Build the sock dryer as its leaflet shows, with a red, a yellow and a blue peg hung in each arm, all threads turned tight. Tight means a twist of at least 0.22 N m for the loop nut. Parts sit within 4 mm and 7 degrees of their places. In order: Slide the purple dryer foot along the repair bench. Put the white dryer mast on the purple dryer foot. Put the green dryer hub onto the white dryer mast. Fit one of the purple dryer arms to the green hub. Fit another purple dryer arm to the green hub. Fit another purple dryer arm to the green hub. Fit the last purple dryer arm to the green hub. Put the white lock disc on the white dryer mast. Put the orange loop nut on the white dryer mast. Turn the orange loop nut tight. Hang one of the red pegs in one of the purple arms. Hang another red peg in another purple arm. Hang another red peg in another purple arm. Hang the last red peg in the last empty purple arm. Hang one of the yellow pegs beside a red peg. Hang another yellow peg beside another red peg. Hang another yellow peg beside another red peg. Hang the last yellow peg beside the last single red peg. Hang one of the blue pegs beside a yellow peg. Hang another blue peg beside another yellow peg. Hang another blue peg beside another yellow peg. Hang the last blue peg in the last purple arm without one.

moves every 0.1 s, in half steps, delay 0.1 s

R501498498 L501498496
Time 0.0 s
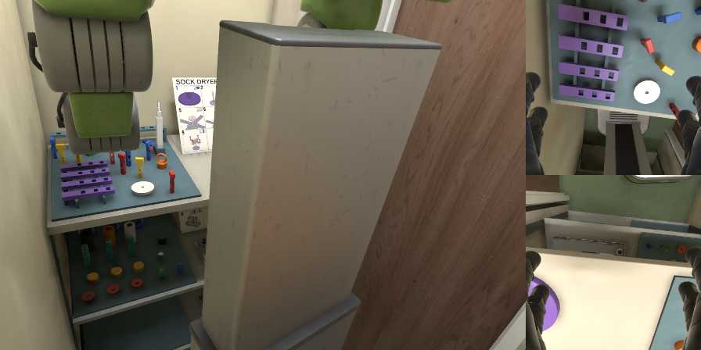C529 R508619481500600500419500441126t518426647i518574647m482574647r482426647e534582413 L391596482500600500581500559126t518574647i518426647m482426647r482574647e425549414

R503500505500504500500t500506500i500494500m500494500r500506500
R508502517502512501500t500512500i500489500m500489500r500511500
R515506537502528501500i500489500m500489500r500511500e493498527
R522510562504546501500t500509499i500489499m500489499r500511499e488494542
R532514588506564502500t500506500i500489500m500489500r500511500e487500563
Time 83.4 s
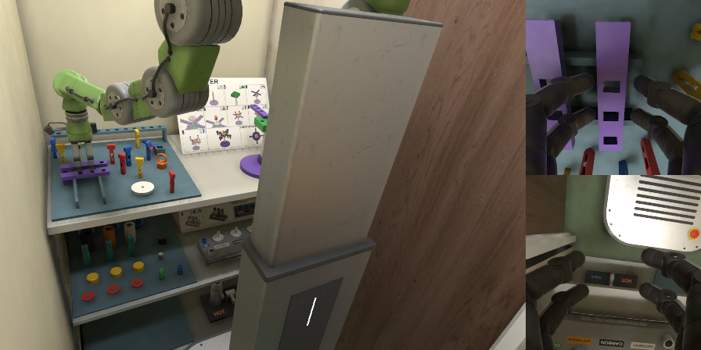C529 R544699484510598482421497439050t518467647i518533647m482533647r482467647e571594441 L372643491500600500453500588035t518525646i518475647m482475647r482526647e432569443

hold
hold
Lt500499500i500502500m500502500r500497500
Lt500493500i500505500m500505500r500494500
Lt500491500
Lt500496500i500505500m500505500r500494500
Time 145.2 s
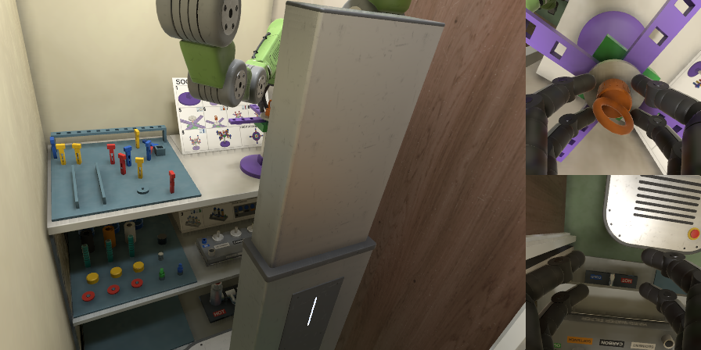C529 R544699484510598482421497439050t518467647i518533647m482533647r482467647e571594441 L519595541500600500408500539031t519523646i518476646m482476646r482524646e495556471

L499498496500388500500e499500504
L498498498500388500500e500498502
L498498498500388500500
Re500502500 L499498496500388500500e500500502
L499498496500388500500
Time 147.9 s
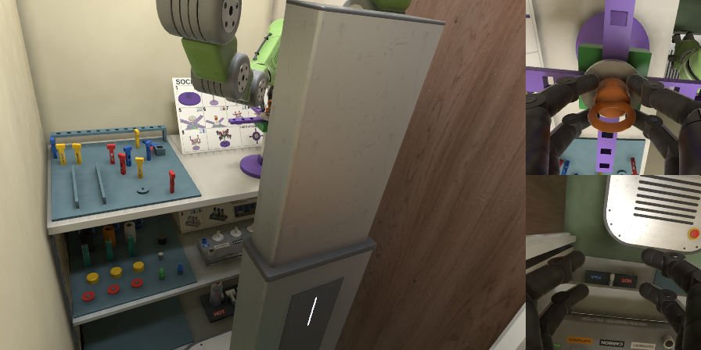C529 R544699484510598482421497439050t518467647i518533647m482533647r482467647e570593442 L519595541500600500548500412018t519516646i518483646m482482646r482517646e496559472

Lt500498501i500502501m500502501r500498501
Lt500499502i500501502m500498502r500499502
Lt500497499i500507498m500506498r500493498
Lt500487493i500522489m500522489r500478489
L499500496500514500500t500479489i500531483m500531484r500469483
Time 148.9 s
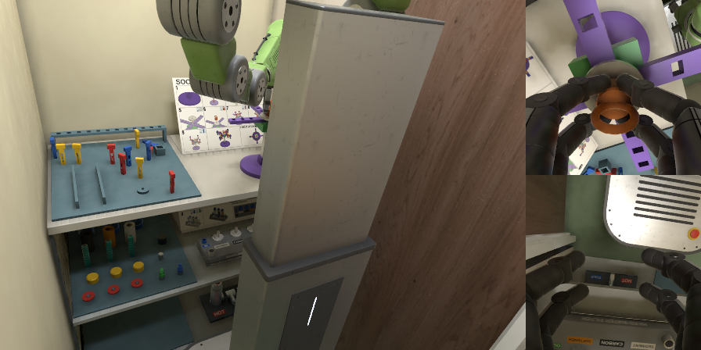C529 R544699484510598482421497439050t518467647i518533647m482533647r482467647e571593442 L519595541500600500484500401004t520510645i518490645m482491644r482510645e495557471

L500496498500616500500t499495498i500510496m500509497r500489496
L500496498500614500500t499496499i500507498m500506498r500492497
L500496498500614500500t499498499i500506498m500504499r500494498
L499498496500614500500t499499499i500504499m500502499r500495498
L499498496500614500500t499499500i500503499m500501500r500496499
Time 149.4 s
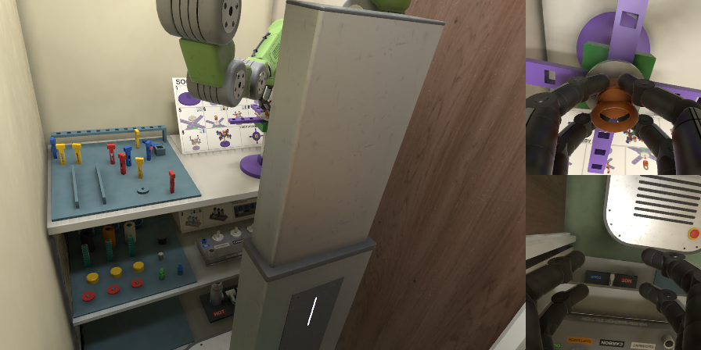C529 R544699484510598482421497439050t518467647i518533647m482533647r482467647e570593442 L519595541500600500407500464007t520511646i518489646m482490646r482512646e495553470

L499498496500616500500t499500500i500502500m500501500r500497499
L499498496500614500500m500500501r500498499
L499498496500616500500t499500500i500501500
L498498498500614500500t499500500m500499500r500499500
Re500502500 L498498498500614500500e499476496
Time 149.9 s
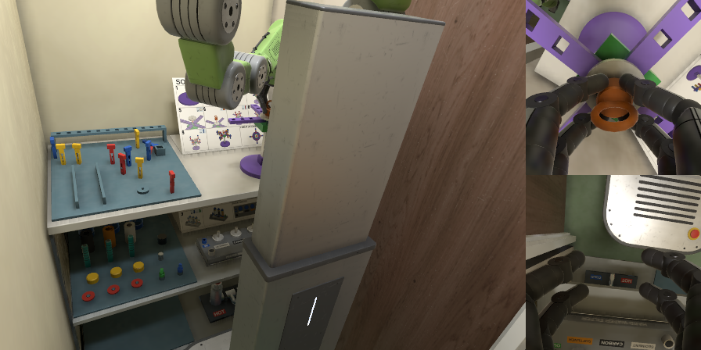C529 R544699484510598482421497439050t518467647i518533647m482533647r482467647e570593442 L519595541500600500422500562009t519512646i518488647m482489646r482512646e495548469

L499498496500614500500t499500500
L499498496500614500500i500501500
L501498496500614500500
L500498498502616498500t499501500
L498498498502616498500
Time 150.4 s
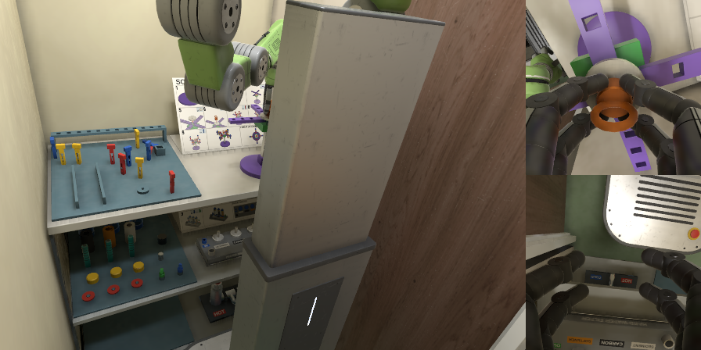C529 R544699484510598482421497439050t518467647i518533647m482533647r482467647e571594442 L519595541500600500514500599009t519512646i518488647m482488646r482512647e495543468

L499498496500614500500i500500499
L499498496500614500500r500499499e500492500
L500498498500614500500m500499500e500500500
L500498498500614500500e500504500
L501498496500616500500r500499500
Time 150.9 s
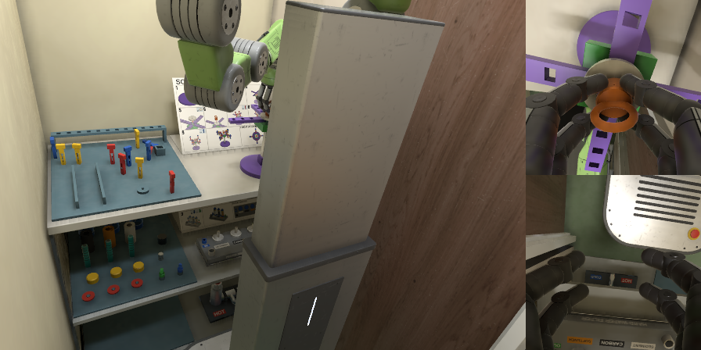C529 R544699484510598482421497439050t518467647i518533647m482533647r482467647e571594441 L519595541500600500592500538010t519513646i518487646m482488646r482513646e495541468

Re500498500 L499498496500616498500t499500500i500502500m500501500e498504500
L499498496500614498500t500499500i500503500r500498500
L499498496502604500500r500497499e500502500
L501498496502588500500
L501498496500558500500i500501499r500498499
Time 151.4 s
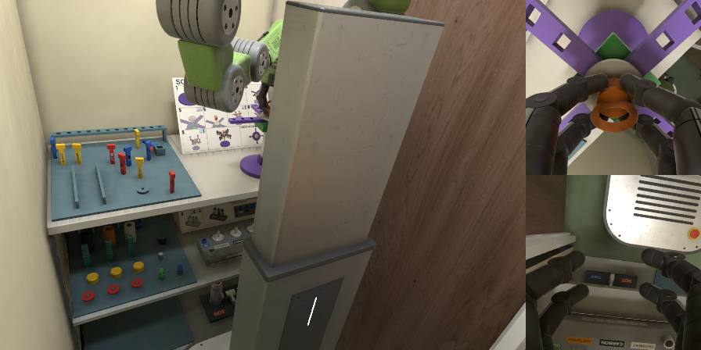C529 R544699484510598482421497439050t518467647i518533647m482533647r482467647e571594441 L519595541500600500585500447009t519512646i518488647m482488646r482512647e494541468

L498498498500528500500t499500500
L498498498
Li500501500m500499500r500499500
hold
Lt499501500i500501500r500500499
L499498496500496500500t499505500i500496500m500495500r500505500
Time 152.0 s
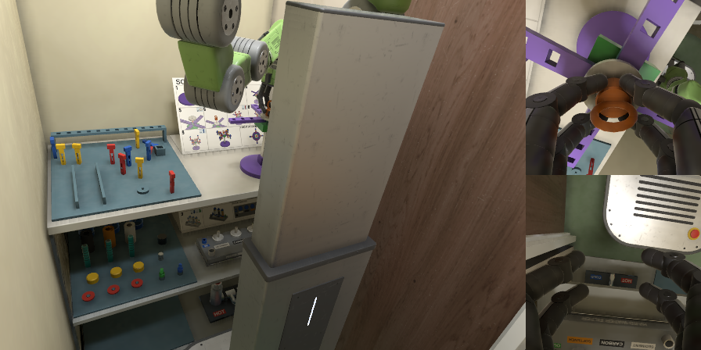C529 R544699484510598482421497439050t518467647i518533647m482533647r482467647e571594441 L519595541500600500577500437010t519513646i518487647m482488646r482512647e494540468

Lt499509500i500491500m500490500r500509500
L499498496500496500500t500510500i500490500m500489500r500510500
L498498498500492500500t500507500i500490500m500490501r500508500
L500498498500486500500
L500498498500472500500i500498500m500498500
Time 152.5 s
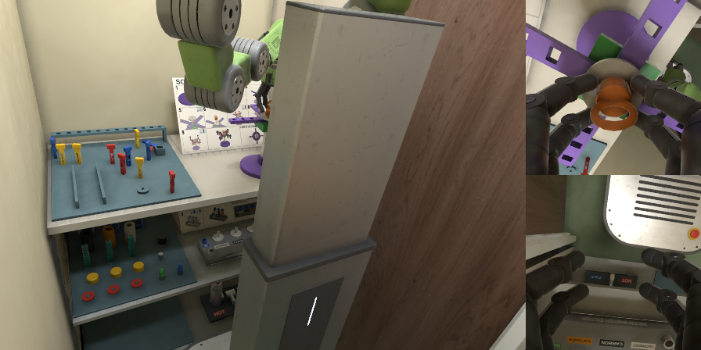C529 R544699484510598482421497439050t518467647i518533647m482533647r482467647e571594441 L519595541500600500582500442031t518523646i518476647m482476647r482523647e494540468

L501500496500452500500
L499498496500428498500m500501500
L499498496500406500500
L498500498500394500500
L500498498500388500500
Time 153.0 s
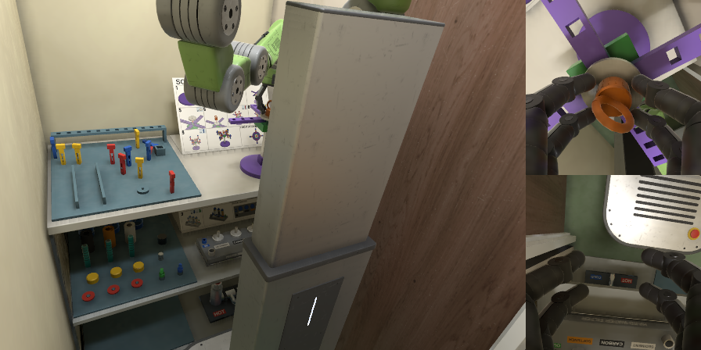C529 R544699484510598482421497439050t518467647i518533647m482533647r482467647e571594441 L519595541500600500600500507032t518524646i518476646m482476647r482524647e495544468

L498498498500386500500
L499498496500388500500
L499500496500388500500
L500498498500388500500
L500498498500388500500
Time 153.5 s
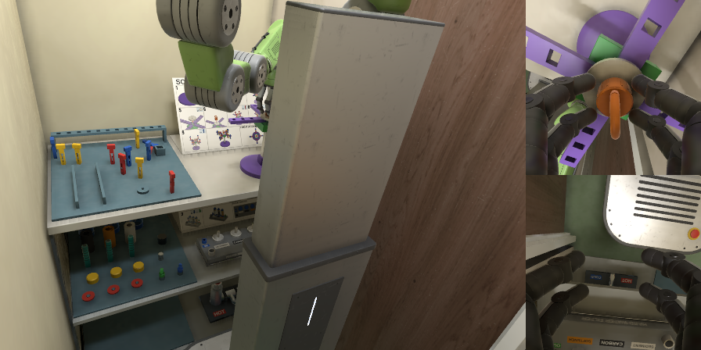C529 R544699484510598482421497439050t518467647i518533647m482533647r482467647e571594441 L519595541500600500546500589032t518524646i518476646m482476647r482524647e495550469

L500498498500388500500
L499500496500388500500
L499498496500388500500
L499498496500388500500
L500498498500388500500
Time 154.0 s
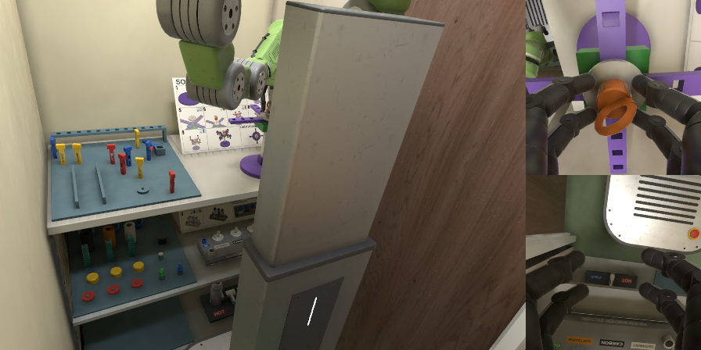C529 R544699484510598482421497439050t518467647i518533647m482533647r482467647e571594441 L519595541500600500448500585032t518524646i518476646m482476647r482524647e495554470

L500498498498388500500
L498498498498388500500
L499498496500388500500
L499498496500388500500e500506502
L499498496500388500500
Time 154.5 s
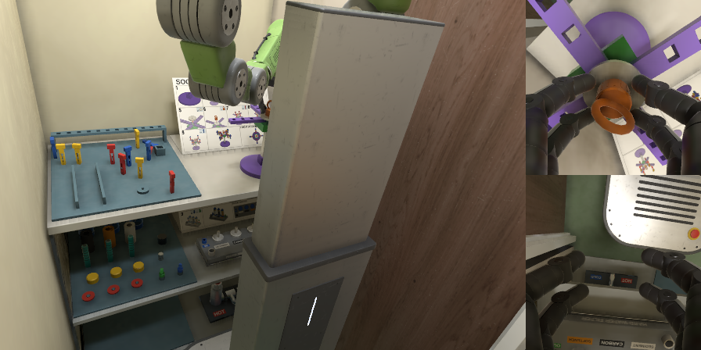C529 R544699484510598482421497439050t518467647i518533647m482533647r482467647e571594441 L519595541500600500400500500032t518524646i518476646m482476647r482524647e496557471

L498500498500388500500e499500504
L500500498500388500500
Re500500502 L500498498500388500500e500494500
L499498496500388500500
L499498496500388500500e498500500
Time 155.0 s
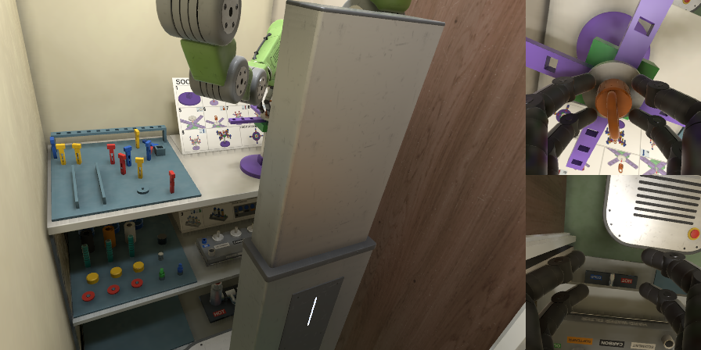C529 R544699484510598482421497439050t518467647i518533647m482533647r482467647e571594442 L519596541500600500448500415032t518524646i518476646m482476647r482524647e496557471

L498498498500388500500
Re500502502 L499498496500388500500e500498500
L499498496500396500500
L499498496500414500500
L500498498502442500500
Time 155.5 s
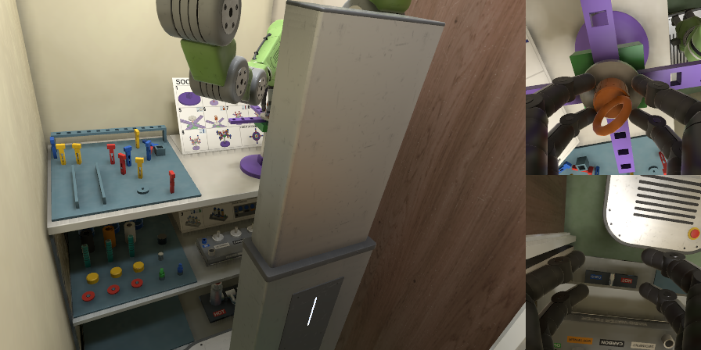C529 R544699484510598482421497439050t518467647i518533647m482533647r482467647e571594442 L519595541500600499538500407032t518524646i518476646m482476647r482524647e496558472

L500500498502474500500
hold
hold
L499498496
Lt500495500i500505500m500505500r500494500
Lt500490500i500510500r500490500
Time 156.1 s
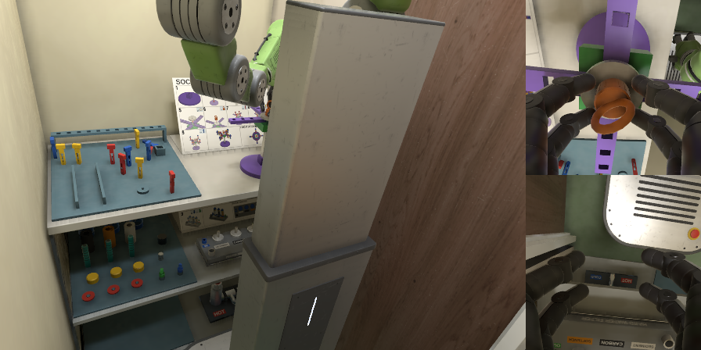C529 R544699484510598482421497439050t518467647i518533647m482533647r482467647e571594442 L519595541500600500548500412030t518523646i518477646m482477647r482523647e496559472

Li500510500m500505500r500495500
Lt500496500i500505500m500505500r500495500
Lt500498500i500503500m500505500r500497500
Lt500497499i500505498m500505498r500494498
Lt500489496i500516494m500515494r500484494
